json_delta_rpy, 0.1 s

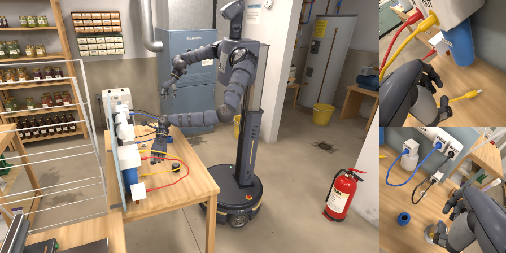R 469 5 271, -3 13 -99, 97 23 0, 8, tips 18 30 106, 18 64 108, 6 43 74, -10 41 66, -21 40 60. L 609 422 83, 26 1 -97, -17 -98 -6, 8, tips 18 -30 107, 18 -64 108, 6 -44 74, -10 -40 66, -22 -39 59. Base. Camera 595 1388 766, -16 -88 -45, -98 19 -1

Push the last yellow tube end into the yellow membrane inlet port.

{"right": {"grip": 0.09}, "left": {"position": {"x": 0.8, "y": 1.6, "z": -3.9}}}
